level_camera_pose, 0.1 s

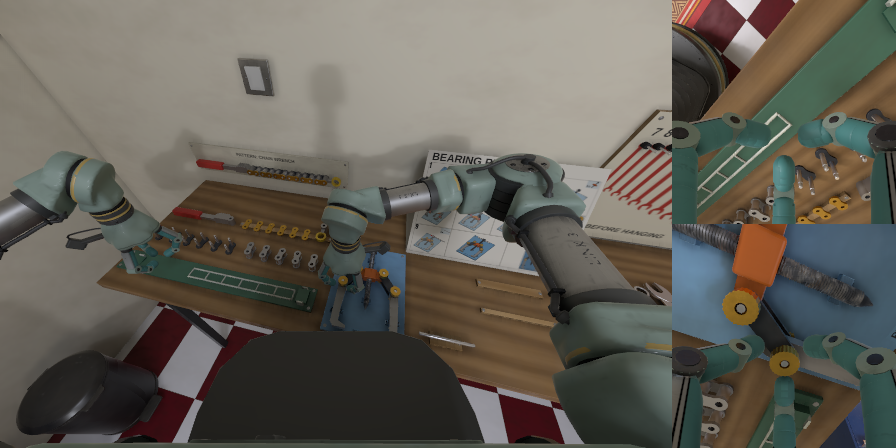R 19 513 290, 0 100 0, -36 0 -93, 37, tips 0 -27 146, 23 13 146, -23 14 147. L -436 463 320, 0 100 0, -87 0 49, 24, tips 0 21 133, 17 -10 133, -17 -10 133. Base. Head 0 46. Camera 563, 0 73 69, 100 0 0
R505628323500600500464500407037t500500500i500500500m500500500 L391616330500600500413500549024t500500500i500500500m500500500 B500500500 E500500

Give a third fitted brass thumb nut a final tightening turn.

R505628323500600500464500407036t500502500i499499500m502499500
